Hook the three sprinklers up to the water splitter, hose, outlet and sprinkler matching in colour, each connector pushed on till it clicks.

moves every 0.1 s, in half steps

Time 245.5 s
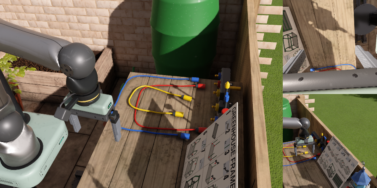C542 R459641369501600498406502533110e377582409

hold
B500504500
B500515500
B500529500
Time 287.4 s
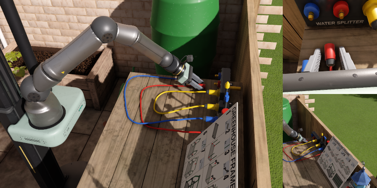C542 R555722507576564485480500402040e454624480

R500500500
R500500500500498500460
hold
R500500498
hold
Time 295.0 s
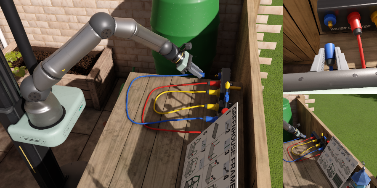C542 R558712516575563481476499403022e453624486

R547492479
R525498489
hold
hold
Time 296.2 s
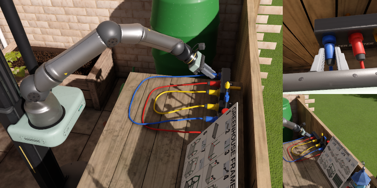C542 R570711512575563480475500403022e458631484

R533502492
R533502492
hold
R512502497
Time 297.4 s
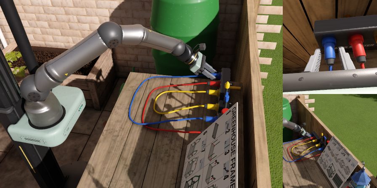C542 R571712512576562480475500403040e458631483

R502500500
hold
hold
hold
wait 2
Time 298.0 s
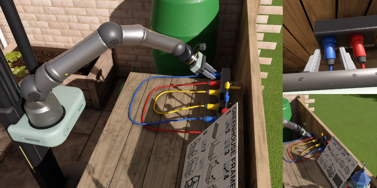C542 R571711512576562480475500403040e458632483

R485478504
R471456505
R457438493
R451434474
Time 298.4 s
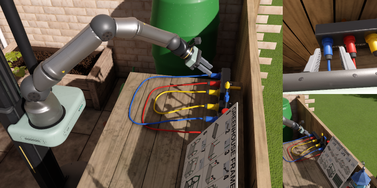C542 R565703512576561480475500403040e453623482

R444432459
R443436449500500502540
R444440443500500502540
R444442443500500500540
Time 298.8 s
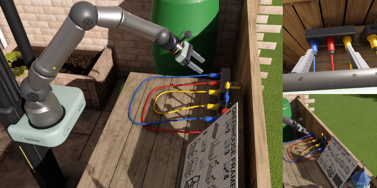C542 R551687500576562481475500403082e440606475

R444442445500500500537
R446442443
R446440443
R444440445
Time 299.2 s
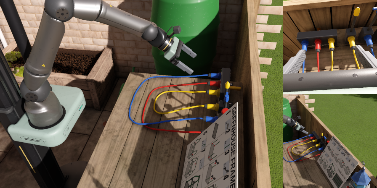C542 R539674487576561481475500403110e424594468

R444442445
R450446448
R460458459
R473472471
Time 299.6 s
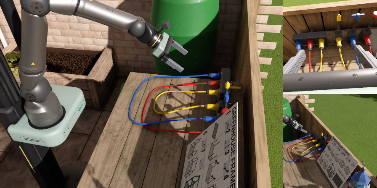C542 R529663478576561481475500403110e408586465

R488486484
hold
hold
hold
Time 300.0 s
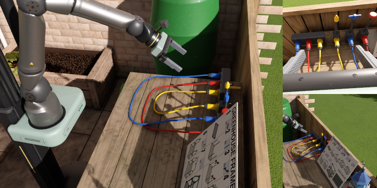C542 R528662476576562480475500403110e405585465

hold
hold
hold
hold
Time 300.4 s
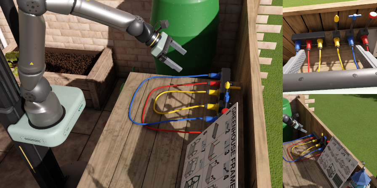C542 R528662476576562480475500403110e405585465

hold
hold
hold
hold
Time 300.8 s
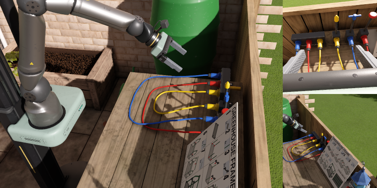C542 R528662476576562480475500403110e405585465

done
